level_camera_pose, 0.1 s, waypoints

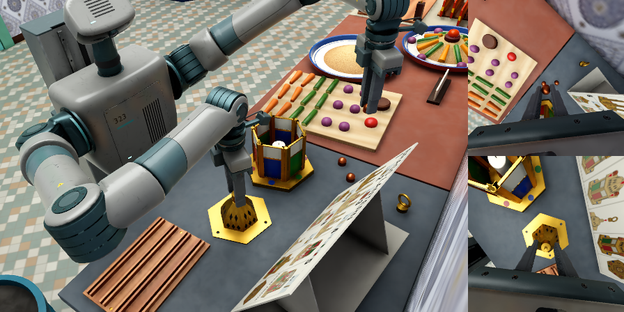R -51 713 648, 0 100 0, 35 0 -94, 42. L 291 597 819, 0 100 0, 23 0 -97, 22. Base. Camera 794, -5 67 74, 100 8 0
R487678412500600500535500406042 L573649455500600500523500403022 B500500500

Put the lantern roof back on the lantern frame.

R487678412500600500535500406002 L573649455499600500523500403016
